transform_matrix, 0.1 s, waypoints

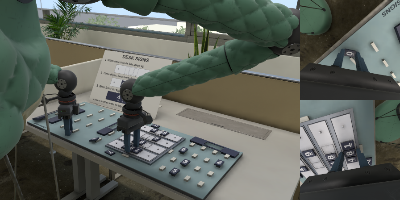R 464 -298 40, 0 0 -100, -86 51 0, 39. L 578 -20 29, 0 0 -100, 99 12 0, 33. Camera -483 -435 560, 94 8 -34, 9 -100 3
right matrix: -0.508 -0.862 -0.003 0.464 -0.862 0.508 0.002 -0.298 0.000 0.004 -1.000 0.040; gripper: 0.039
left matrix: -0.120 0.993 -0.002 0.578 0.993 0.120 0.003 -0.020 0.003 -0.001 -1.000 0.029; gripper: 0.033

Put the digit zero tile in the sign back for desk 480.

right matrix: -0.501 -0.866 0.000 0.466 -0.866 0.501 -0.001 -0.299 0.001 -0.001 -1.000 0.054; gripper: 0.042
left matrix: -0.119 0.993 0.000 0.578 0.993 0.119 0.001 -0.022 0.001 0.001 -1.000 0.042; gripper: 0.027
